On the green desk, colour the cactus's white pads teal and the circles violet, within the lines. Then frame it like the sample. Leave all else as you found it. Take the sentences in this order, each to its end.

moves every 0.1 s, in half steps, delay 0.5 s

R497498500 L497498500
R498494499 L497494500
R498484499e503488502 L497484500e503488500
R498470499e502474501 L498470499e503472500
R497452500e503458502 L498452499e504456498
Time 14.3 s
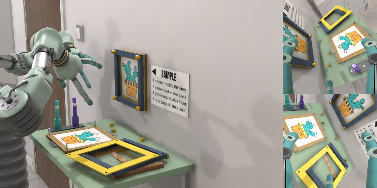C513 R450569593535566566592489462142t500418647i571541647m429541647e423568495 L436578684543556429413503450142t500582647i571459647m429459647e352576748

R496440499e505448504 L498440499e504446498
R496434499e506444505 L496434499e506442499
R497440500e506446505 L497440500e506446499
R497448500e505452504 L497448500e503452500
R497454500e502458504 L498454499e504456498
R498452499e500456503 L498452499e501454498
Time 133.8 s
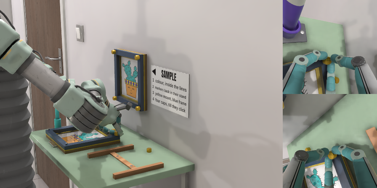C513 R475624629531579553460561432012t500489644i514505645m484505645e459576527 L449624673536568564534427559012t500510643i516494645m486495645e378561679

Lt500504502i500499501m498498501
R496496499496500502500 L498496496494500501500t500506503i500497501m498497501
R497496500487500508500 L500494497485500507500m499497501
R499496502476500512500 L500494500476500512500
R502496501468500517500 L500494500469500519500m499496500
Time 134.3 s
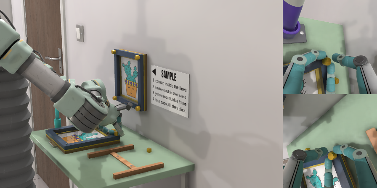C513 R475624629531579553460561432019t500485644i517507645m481507645e459576527 L449624673536568564534427559019t500514643i519493645m483493646e378561679

R499496502466500520500 L499496502465500521500t500501500
R500494500463500520500 L498494499462502522500
R498494499463498520500e504464570 L498494499462502522500m501495500
R498494499463498520500 L498492496462502522500
R498494499465500521500 L498496499462500522500m502494500
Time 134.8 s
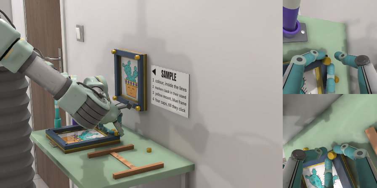C513 R475624629527585546457553427020t500485644i518507645m481507645e461574530 L449624673533575557537434565026t500520646i519490646m481492647e377559681

R499494502465500521500t500498501i500501501m500501501 L498496499462500522500m502494501
R500494500467500518500t500497502m501501501 L500496503462500522500
R500496500472500514500t500496502i501502501m501501501 L502496501462500522500
R501496498481500509500t500496502i501502501m500502501 L502496501466500520500m499498501
R500496497t500497501m500502500 L501494498472500514500m499501501
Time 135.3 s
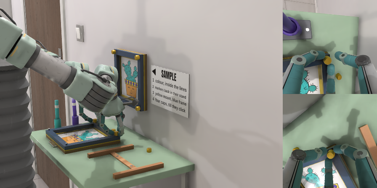C513 R475624629512597521452524416020t500485644i518507645m481507645e463566544 L449624673519592534546461580026t500521646i519490646m481491646e378552685

Rt500498501i501502501 L500494497480500510500m499502500
R498496496500500500500t500498500 Lt500501501m499503500
hold
hold
Rt500504500i495497500m504498500 Lt500495500i496502501m505503500
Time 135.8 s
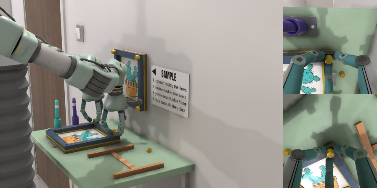C513 R474624629500600500450500413025t500480646i518509646m481509647e461559558 L449624673503600507550493586027t500521646i519490646m482486647e380548685

hold
R498496496t500504500 Lt500494500i496502500m505503500
Rt500504500i495497499m504498500 Lt500495500i494503500m505503500
Rt500504500i495497499m504498500 Lt500495500m505503500
Rt500504500i499500500m500501500 Lt500495500i499500500m501500500
Rm500501500 Lt500493497i490505495m510505495
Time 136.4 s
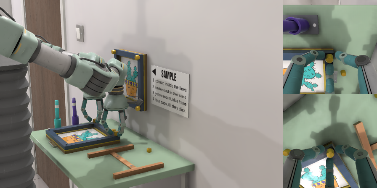C513 R475624629500600500450500413026t500479646i518510647m482510646e461558559 L449624673500600500550500587026t500521647i518490647m482490647e381548685

Rt500510494i485492491m515491491 Lt500482489i476514483m524514483
Rt500521487i471484478m529483479 Lt500473481i465520470m535520470
Rt500528481i464479467m537479468 Lt500472480i463521466m537521466
R498502496t500526482i465480468m536480469 L500500497i464521467
R498510496i465481469 L500510497t500474482
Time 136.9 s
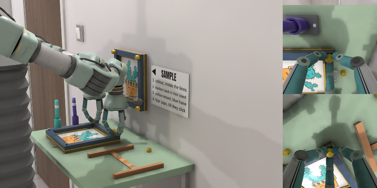C513 R474624629500600500450500413015t500485647i513507647m485508647e461558559 L449623673500600500550500587015t500514648i514492648m486492648e381548685

R498518496 L498518496m538519467
R498522496 L498524496
R498530496 L498530496i466522469m539516468
R498536496 L498534496t500474482m537518469
R500540497 L498540496
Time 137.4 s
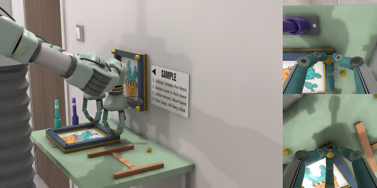C513 R474624629500600500450500413010t500488645i512506646m487507646e461558559 L449624673500600500550500587011t500511645i512492646m487494647e381548685

R500542497 L498544496
R500544497i465481471m534481472 L500546497
hold
R500536497 L498536496
R500520497 L498520496
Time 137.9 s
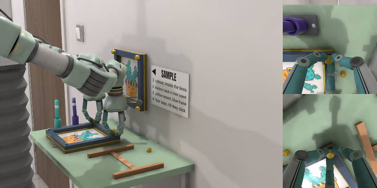C513 R474625629501600501450501413010t500488644i512505645m488507645e460559561 L449625673501600501550499587010t500511645i512492646m486496646e382549684

R500506497 L498506496
R498492496 L498492496
R499486494 L498486496
R499486494 L498486496
Rt500526483i465481470m534480470
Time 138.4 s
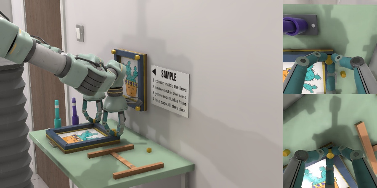C513 R474625629501600501450501413010t500488644i512505645m488507644e459559562 L449625673501600501550499587010t500511645i512493645m487496645e383549683

hold
L498488496
hold
R498490496t500514492i480490487m520489487 L498490496t500486492i480512487m521510487
R498494496t500500499i499500500m501500500 L498494496t500499500i499500500m501500500
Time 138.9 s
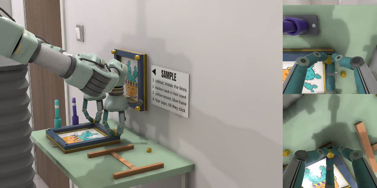C513 R474624629500600499450499413010t500488644i512506645m487507646e461559560 L449624673499600500550500587010t500511645i512492646m486496646e382548684

R498496496t500499500i501501500m499501500 Lt500501500i501499500m499499500
Rt500498500i502501500m498501500 Lt500502499i502499499m498499499
Rt500497499i502501499m498501499 L500498497t500503499i503499499m498499499
R500498497t500493500i506504500m494503500 Lt500508500i507497500m494496500
Rt500492501i506505500m495504500 Lt500509500m495495500
Lt500507501
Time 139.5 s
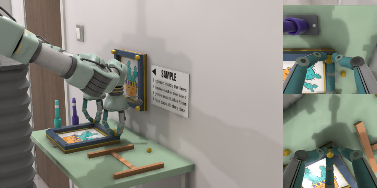C513 R474624629500600500450500413012t500487645i513506646m487507646e461559559 L449624673500600500550500587013t500512646i513492646m485495647e381548685

Rt500497501m498502500 Lm499497500
hold
R496498495 L496498495
hold
hold
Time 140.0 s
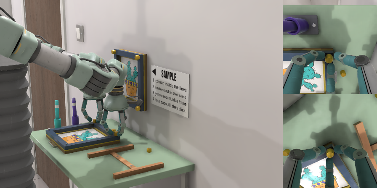C513 R475624629500600500450500413026t500479645i519510646m481510646e461559559 L449624673500600500550500587027t500521646i519489646m480491646e381548685

hold
R500488497 L498486496
R500480497 L500472497
R501464496 L506454492
R500458493 L514450488500498500500
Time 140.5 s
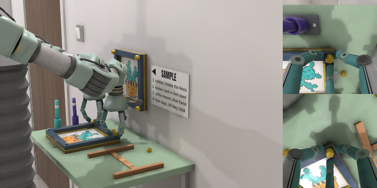C513 R474624629500600500450500413032t500476646i521512646m479512646e461559559 L449624673500600500550500587032t500524646i521488646m479488646e381548685

R508456489500504500500 L515460483500486497500
R516464482500508500500 L513478485498472496500
R522476479500518500500 L508492489499460494500
R522488476500526500500 L509496491497456493500
R525494476500532500500 L510498490499454494500
R526496474500534500500 L511498488497454493500
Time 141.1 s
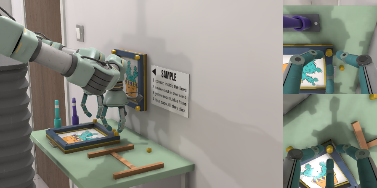C513 R475619628500600500450500413032t500476646i521512646m479512646e462557559 L450617672500600500549500587032t500524646i521488646m479488646e382545686

R529498474500534500500 L512500487499454494500
R531502471500534500500 L512500487497456493500
R532504469500532500500 L513500485499456494500
R532504469500532500500 L515502483497456493500
R532502469500532500500 L515502483500456493500
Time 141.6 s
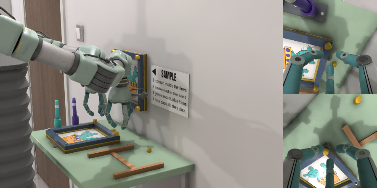C513 R479615625500600500439500421032t500476646i521512646m479512646e466554555 L453616670504600500525500597032t500524646i521488646m479488646e382544686

R532502469500534500500 L515504483499456492500
R532502469500534500500 L515502483500456493500e517500490
R534504470500534500500 L515504486497456493500
R534504470500532500500 L516502485497456493500
R534504470500532500500 L515504486497456493500
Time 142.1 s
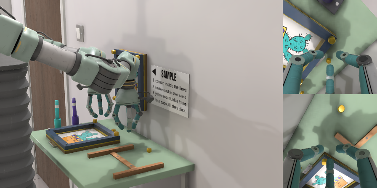C513 R487616618500600500420500441032t500476646i521512646m479512646e468554551 L456617667509600500488501599032t500524646i521488646m479488646e384544685

R532502469500532500500 L513502485499454494500
R531502471501534498500 L512502487499454494500
R528502471501534498500 L511502488499456494500
R526502474500534500500 L510502490497456493500
R524502478500532500500 L510504490497456493500
